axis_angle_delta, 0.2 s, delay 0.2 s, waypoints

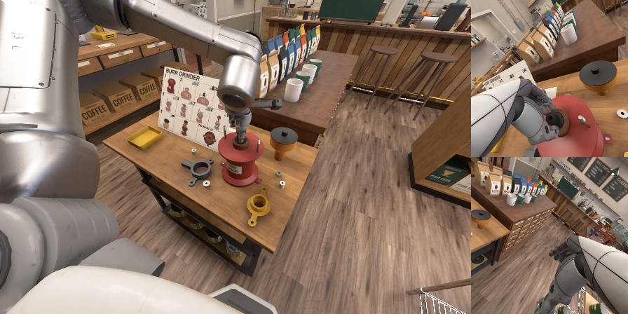R 406 -388 444, 0 0 -100, 100 0 0, 104, tips 9 -10 133, 25 112 135, 7 113 135, -11 113 131. L 541 203 198, -2 1 -100, -91 -42 1, 30, tips 15 -28 134, 26 -74 135, 7 -74 135, -11 -43 71. Base. Head 25 45. Camera 127 33 546, 64 30 -71, 42 -91 0

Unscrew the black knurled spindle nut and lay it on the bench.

right position: 0.0 0.0 0.0; rotation: -0.93 -0.33 -0.17 0.1
left position: -0.1 0.2 -0.4; rotation: -0.02 -0.01 -1.00 46.8; gripper: 3.1; thumb: 0.0 0.1 0.0; middle: 0.0 0.0 0.0; ring: 0.0 0.0 0.0
base: 0.0 0.0 0.0
